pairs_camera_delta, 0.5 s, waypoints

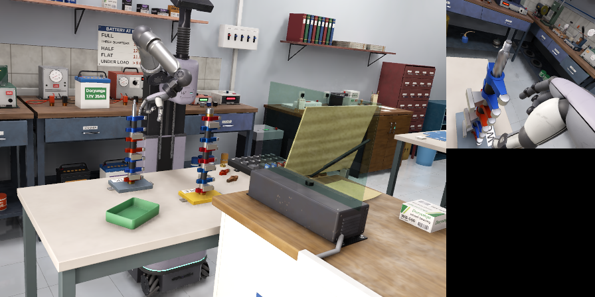R -283 -120 1555, -18 98 -12, -96 -16 21, 45, tips 13 0 104, 13 79 105, 6 36 62, -8 34 54. Base. Camera 586, 10 -96 -26

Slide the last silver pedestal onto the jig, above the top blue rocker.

position x=+161 y=+120 z=+85 rotation rx=-0.7 ry=-16.6 rz=-4.3 grip=+1 thumb thumb_x=+0 thumb_y=+0 thumb_z=+0 index index_x=+0 index_y=+0 index_z=+0 middle middle_x=+0 middle_y=+0 middle_z=+0 ring ring_x=+0 ring_y=+0 ring_z=+1
